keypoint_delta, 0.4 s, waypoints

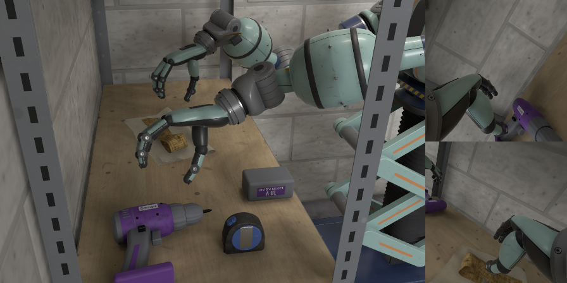R -92 404 1004, -19 94 -27, -89 -28 -35, 51, tips 15 14 124, 21 80 125, 4 80 125, -13 80 122. L -78 393 640, -37 83 -42, 92 39 -2, 66, tips 14 -7 124, 21 -87 125, 4 -88 125, -12 -88 122. Camera 534, 0 47 88, 100 0 0

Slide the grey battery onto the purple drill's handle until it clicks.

R500500500540513516460488485t498457489i500543487m500540490r500533493 L500500500496499500504503500t500500500i500500500m500500500r500500500
